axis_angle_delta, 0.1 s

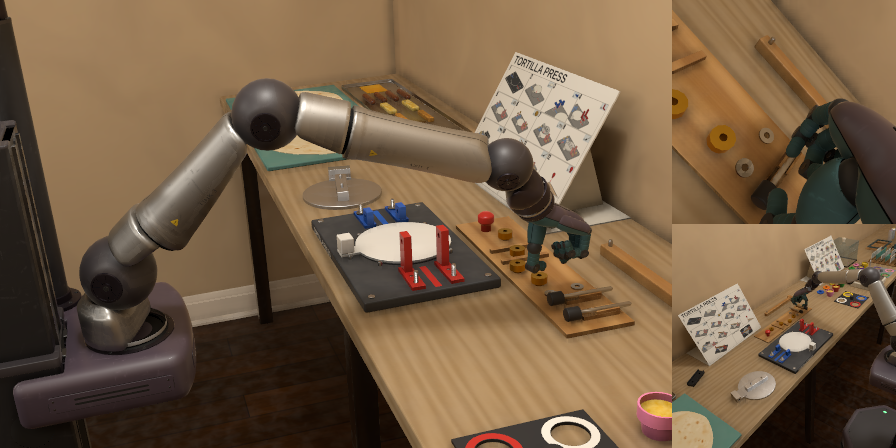R 734 -119 66, 0 0 -100, 97 25 0, 18, tips 17 24 107, 17 70 108, 6 43 74, -10 40 66, -21 39 60. Base. Camera 119 -1224 682, 21 90 -39, 96 -26 -7

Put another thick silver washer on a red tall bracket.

position: 0.4 0.8 -1.4; rotation: -0.04 0.02 1.00 0.1; gripper: 1.8; thumb: 0.0 0.0 0.0; middle: 0.0 0.0 0.0; ring: 0.0 0.0 0.0; little: 0.0 0.0 0.0
base: 0.0 0.0 0.0
